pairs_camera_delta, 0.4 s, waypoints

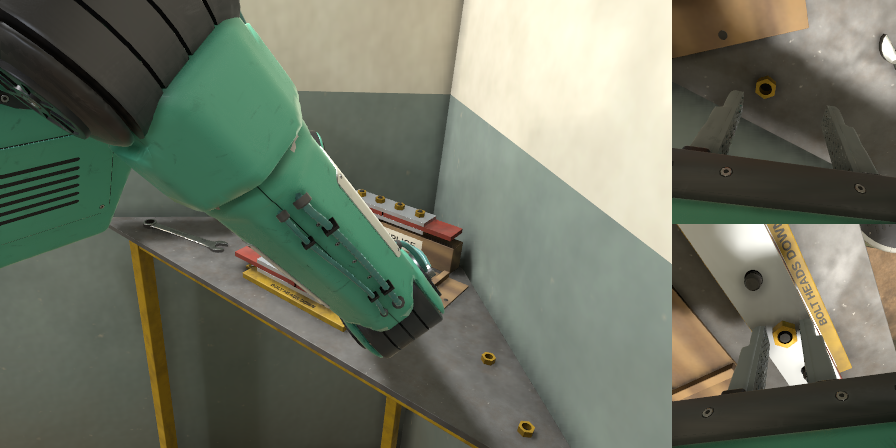R -75 68 954, -5 90 44, -83 20 -51, 27. L -194 -42 1177, -5 89 45, -88 18 -45, 68. Base. Camera 1403, 4 -89 -45

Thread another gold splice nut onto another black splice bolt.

R: position x=+0 y=+0 z=+0 rotation rx=+1.9 ry=-33.4 rz=-17.2 grip=+2 | L: position x=+0 y=+30 z=+14 | base forward=+0 left=+0 turn_left=+0.0
